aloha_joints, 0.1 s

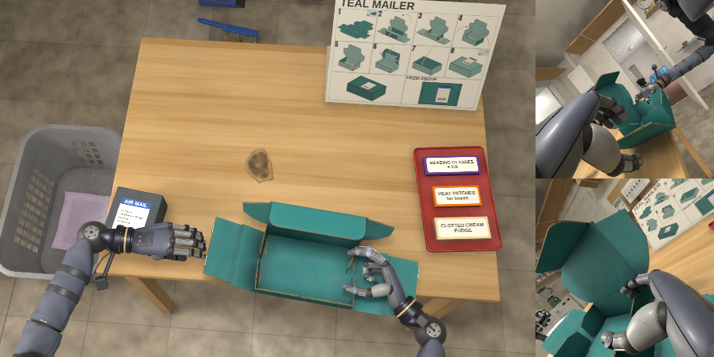R joints -19 15 9 108 107 -49 -10, 425 -158 818, 15 98 -10, 98 -13 16, 64, tips 23 10 125, 24 89 126, 7 89 125, -10 40 64, -21 40 58. L joints 19 57 -29 91 141 -72 -93, 436 216 849, 1 -70 -72, -1 72 -70, 55, tips 15 -12 125, 21 -82 126, 4 -82 126, -12 -82 121, -27 -84 109. Torso joints 626. Base. Camera 95 11 2124, 39 3 -92, 5 -100 -1
[0.337, 0.998, -0.514, 1.587, 2.467, -1.262, -1.622, 0.57, 0.015, -0.012, 0.125, 0.021, -0.082, 0.126, 0.004, -0.082, 0.126, -0.012, -0.082, 0.121, -0.027, -0.084, 0.109, -0.324, 0.257, 0.157, 1.885, 1.867, -0.852, -0.174, 0.67, 0.023, 0.010, 0.125, 0.024, 0.089, 0.126, 0.007, 0.089, 0.125, -0.010, 0.040, 0.064, -0.021, 0.040, 0.058, 0.626, 0.000, 0.000, 0.000]

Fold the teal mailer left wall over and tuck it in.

[0.333, 0.987, -0.516, 1.566, 2.461, -1.272, -1.638, 0.57, 0.015, -0.012, 0.125, 0.021, -0.081, 0.126, 0.004, -0.082, 0.126, -0.012, -0.082, 0.121, -0.028, -0.084, 0.110, -0.323, 0.249, 0.158, 1.870, 1.872, -0.860, -0.193, 0.72, 0.015, 0.006, 0.125, 0.024, 0.089, 0.126, 0.006, 0.089, 0.125, -0.010, 0.040, 0.064, -0.021, 0.040, 0.058, 0.626, 0.000, 0.000, 0.000]
